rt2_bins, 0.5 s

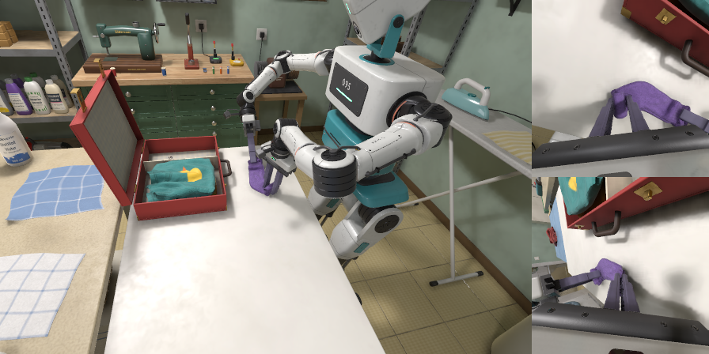R 389 -139 33, 2 75 -67, -19 -65 -74, 4. L 361 16 19, 7 -12 -99, 51 -85 14, 29. Base. Camera 618 729 681, -24 -74 -63, -96 26 7

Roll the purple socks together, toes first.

0 128 128 128 128 128 128 255 126 131 128 128 128 128 217 128 128 128
